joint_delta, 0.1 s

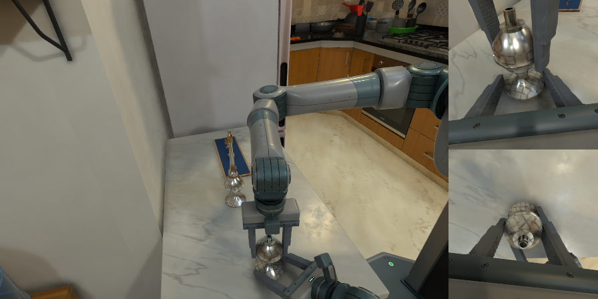R joints 85 30 -90 97 85 -88 -4, 621 -132 76, 0 0 -100, -94 33 0, 70. L joints 35 16 -49 98 -120 48 -24, 620 -128 17, 29 -84 -45, -95 -32 0, 78. Torso joints 654. Base. Camera 823 232 667, -24 -81 -54, -94 34 -9

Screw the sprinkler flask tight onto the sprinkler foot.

R495500508499498494655490 L500500500501499500500490 B500500500
